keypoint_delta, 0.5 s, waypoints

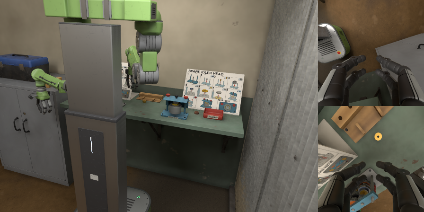R -179 490 1583, 0 100 0, 56 0 -83, 23, tips 18 -19 147, 18 20 147, -18 19 146, -18 -19 147. L -766 638 1407, 0 100 0, -80 0 59, 24, tips 19 20 146, 18 -20 147, -18 -20 147, -18 19 147. Base. Camera 626, 2 37 93, 100 -4 0

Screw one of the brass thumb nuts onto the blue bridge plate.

R577565521484499480515499518t500501499i500500500m500500500r500500500 L500500500503500497496500503t499500500i500500500m500500500r500500500 B500500500
